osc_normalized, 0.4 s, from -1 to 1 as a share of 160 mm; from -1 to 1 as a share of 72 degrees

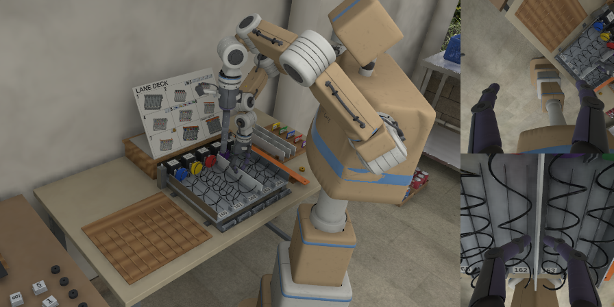R 312 -305 86, 0 -2 -100, -71 -70 2, 19, tips 0 -18 146, 0 18 146. L 394 111 495, 0 0 -100, 0 -100 0, 126, tips 0 75 146, 0 -74 147. Base. Camera 410 1135 1105, -3 -83 -55, -100 -2 9

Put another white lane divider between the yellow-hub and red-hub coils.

[-0.031, -0.112, 0.248, 0.000, 0.000, 0.000, 0.64, 0.000, 0.000, 0.000, 0.000, 0.000, 0.000, 0.000, 0.000, 0.000, 0.000, 0.000, 0.000, -1.00, 0.000, 0.000, 0.000, 0.000, 0.000, 0.000, 0.000, 0.000, 0.000]
